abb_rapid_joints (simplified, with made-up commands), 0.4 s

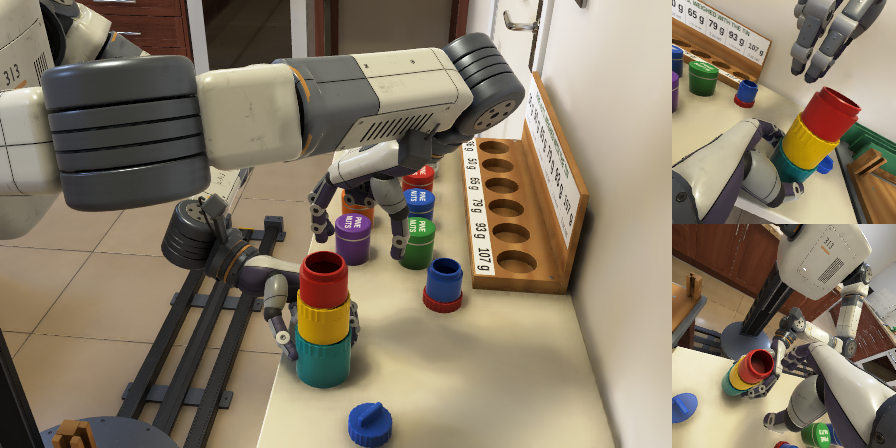R joints 109 31 -114 70 -37 99 64, 531 -177 172, 0 1 -100, -88 48 0, 74, tips 14 2 124, 23 91 125, 6 91 125, -10 41 64, -22 40 58. L joints 52 8 -91 105 -14 -70 150, 483 -198 36, 32 -83 -45, -93 -36 0, 58, tips 18 -11 124, 24 -84 126, 6 -84 126, -11 -43 56, -22 -42 51. Torso joints 632. Base. Camera 480 -784 582, 3 84 -54, 100 -4 0
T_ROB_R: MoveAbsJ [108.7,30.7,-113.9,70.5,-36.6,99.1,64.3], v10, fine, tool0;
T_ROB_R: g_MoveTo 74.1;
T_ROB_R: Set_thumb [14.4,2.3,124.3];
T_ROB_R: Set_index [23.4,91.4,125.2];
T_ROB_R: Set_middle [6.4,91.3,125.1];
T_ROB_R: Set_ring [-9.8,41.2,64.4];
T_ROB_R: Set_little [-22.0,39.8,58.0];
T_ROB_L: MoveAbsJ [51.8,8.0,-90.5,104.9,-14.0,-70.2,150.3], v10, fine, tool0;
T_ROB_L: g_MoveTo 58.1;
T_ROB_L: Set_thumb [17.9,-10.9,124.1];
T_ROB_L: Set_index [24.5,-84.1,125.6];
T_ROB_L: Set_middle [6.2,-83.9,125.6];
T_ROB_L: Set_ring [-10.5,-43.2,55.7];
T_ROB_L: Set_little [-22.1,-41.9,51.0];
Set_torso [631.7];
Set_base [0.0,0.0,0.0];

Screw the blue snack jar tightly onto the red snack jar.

T_ROB_R: MoveAbsJ [103.9,2.5,-126.7,40.3,-46.0,115.6,11.1], v400, fine, tool0;
T_ROB_R: g_MoveTo 74.4;
T_ROB_R: Set_thumb [14.5,2.4,124.3];
T_ROB_R: Set_index [24.0,91.8,124.9];
T_ROB_R: Set_middle [6.5,92.0,125.2];
T_ROB_R: Set_ring [-9.8,40.3,65.7];
T_ROB_R: Set_little [-21.8,40.0,58.4];
T_ROB_L: MoveAbsJ [51.8,8.1,-90.5,105.0,-13.9,-70.1,150.3], v10, fine, tool0;
T_ROB_L: g_MoveTo 43.2;
T_ROB_L: Set_thumb [17.9,-42.9,117.1];
T_ROB_L: Set_index [21.7,-65.4,122.8];
T_ROB_L: Set_middle [5.9,-68.8,122.6];
T_ROB_L: Set_ring [-10.3,-42.6,55.7];
T_ROB_L: Set_little [-21.7,-41.9,50.9];
Set_base [0.1,0.2,0.0];
